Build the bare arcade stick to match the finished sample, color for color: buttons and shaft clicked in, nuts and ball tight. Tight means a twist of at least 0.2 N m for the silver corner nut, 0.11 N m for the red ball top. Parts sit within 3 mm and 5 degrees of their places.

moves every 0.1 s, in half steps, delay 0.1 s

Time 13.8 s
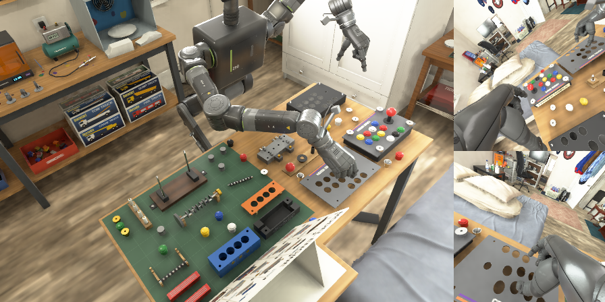C545 R576712430522596519564501423039t515509625i515583626m506543574r490540566l479539559e476673469 L603676528497600499437499578072t515512623i515395624m506456574r490460567l478461559e595611626

L498542405494498501500e541556405
L498544405e536564406
L500544406496500502500e521556403
L500538416e509544417
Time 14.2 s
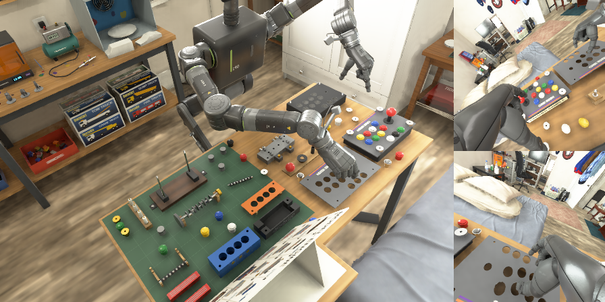C545 R576712430522596519564501423038t515510625i515583626m506544574r490540566l479539559e476672469 L602685509496600497437499578072t515512623i515395624m506456574r490460567l478461559e603622607

L498528434e512554434
L498524446e525586447
Re503502502 L499522451497500501500e532620452
L502518468e523602465
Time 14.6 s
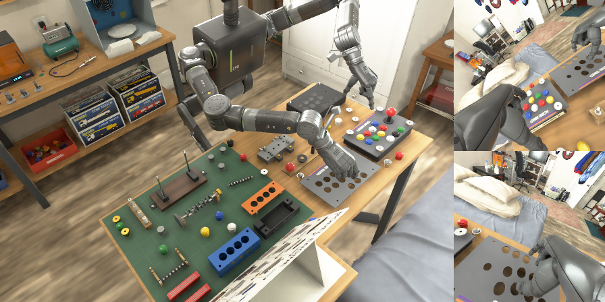C545 R576712429522596519564501423038t515510625i515583626m506544574r490540566l479539559e476672469 L602692494495600496437500578072t515512623i515395624m506456574r490460567l478461559e606634592

L503506488497498501500e512556489
L500498500
hold
hold
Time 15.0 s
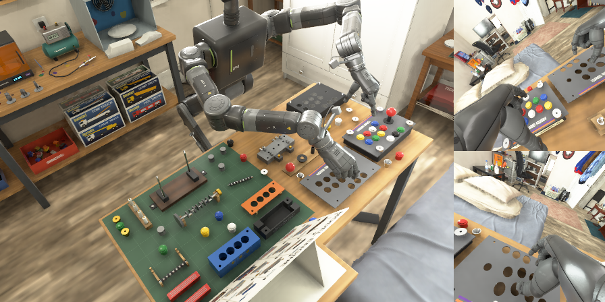C545 R576712429522596519564501423038t515510625i515583626m506544574r490540566l479539559e476672469 L602695490494600495437500577072t515512623i515395624m506456574r490460567l478461559e610647588

hold
hold
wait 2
L496494502
hold
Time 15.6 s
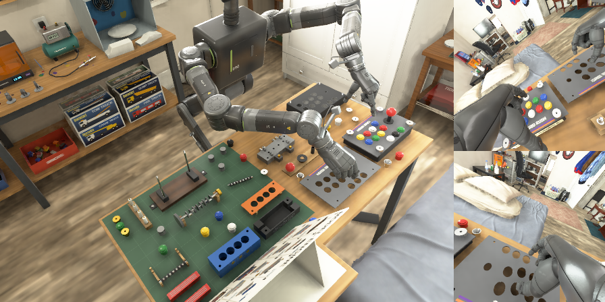C545 R576712429522596519564501423038t515510625i515583626m506544574r490540566l479539559e476672469 L602695490494600495437500577072t515512623i515395624m506456574r490460567l478461559e610647588

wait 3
L498498503
L501494506501502498500
L505488511501504496500
L508482517500506493500e500480514
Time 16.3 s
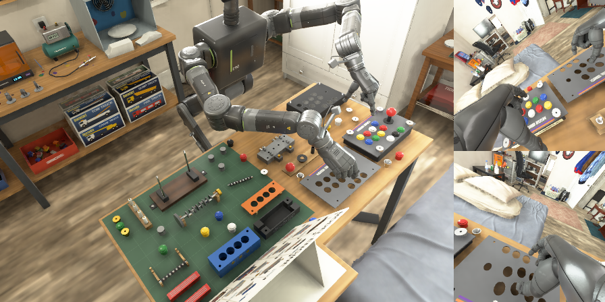C545 R576712429522596519564501423038t515510625i515583626m506544574r490540566l479539559e476672469 L602694490495600495437500578072t515512623i515395624m506456574r490460567l478461559e610647589

L512476525500508493500e501472524
L517468533501508491500e500466533
L520462539500510488500e498460539
L522460546502512487500e495454547
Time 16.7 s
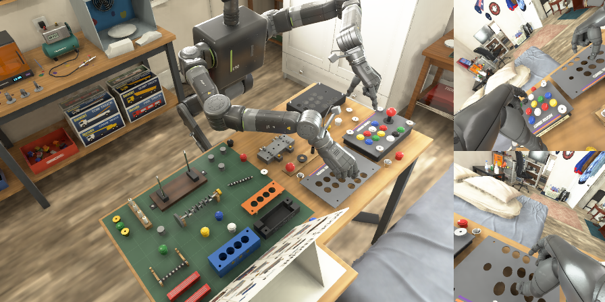C545 R576712429522596519564501423038t515510625i515583626m506544574r490540566l479539559e476672469 L605690494500600496441503581072t515512623i515395624m506456574r490460567l478461559e610642594

L524460554502514487500e496458557
L524456561502516487500e492454567
L523456570502516487500e489456574
L520458575500516488500e486462579
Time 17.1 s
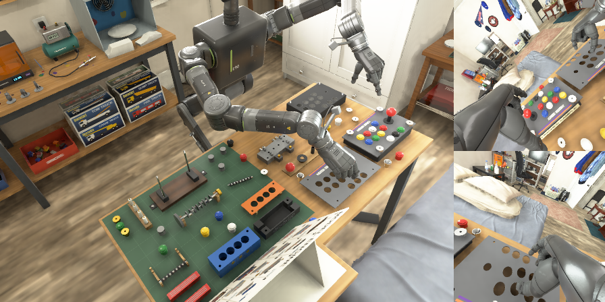C545 R576712429522596519564501423038t515510625i515583626m506544574r490540566l479539559e476672469 L610682505509600496450508586072t515512623i515395624m506456574r490460567l478461559e609633606

L516460578501516491500e483466584
L510466579499516494500e480474588
L503468579496516495500e477482593
L494474578492518497500e477494593
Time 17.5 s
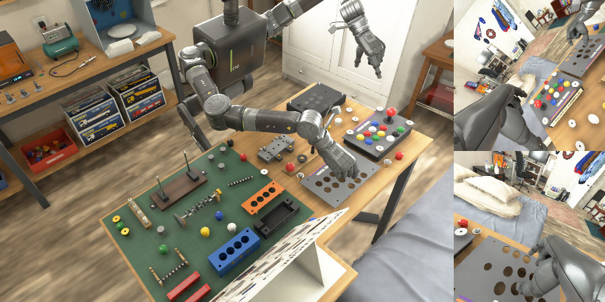C545 R576712429522596519564501423038t515510625i515583626m506544574r490540566l479539559e476672469 L614674520515599494460511591072t515512623i515395624m506456574r490460567l478461559e606626624

L486480572491518499500e478504588
L477484564490518501500e478512584
L470488557489520502500e480520578
L462490547485522505500e481528572
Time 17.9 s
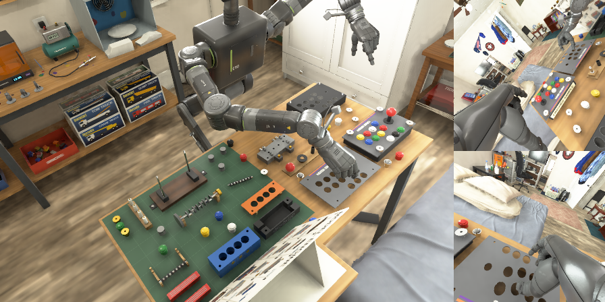C545 R576712430522596519564501423038t515510625i515583626m506544574r490540566l479539559e476672469 L612670535515598486473518594072t515512623i515395624m506456574r490460567l478461559e601626643

L456492538482522505500e484534564
L451494530481522504500e487538556
L449492524482522502500e489538546
L447492518483522503500e492536538
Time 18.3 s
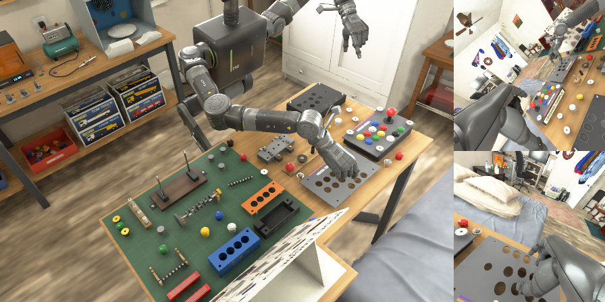C545 R576712430522596519564501423038t515510625i515583626m506544574r490540566l479539559e476672469 L604669542509596472487529595072t515512623i515395624m506456574r490460567l478461559e598633657

L449494512483520503500e496538528
L451492509483518503500e499538523
L455492506486516503500e501534517
L461492505487514501500e500526512
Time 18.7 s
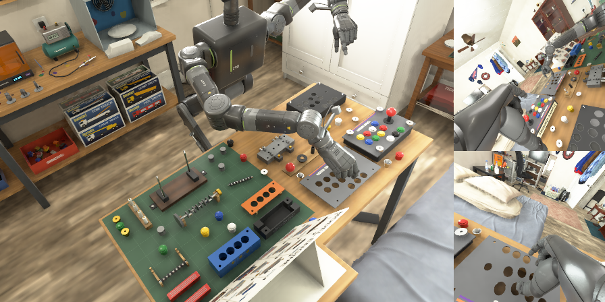C545 R576712430522596519564501423038t515510625i515583626m506544574r490540566l479539559e476672469 L594668545503591459500541591072t515512623i515395624m506456574r490460567l478461559e596641664

L467494502490512501500e502520508
L476494501492508502500e501514506
L484496502
hold
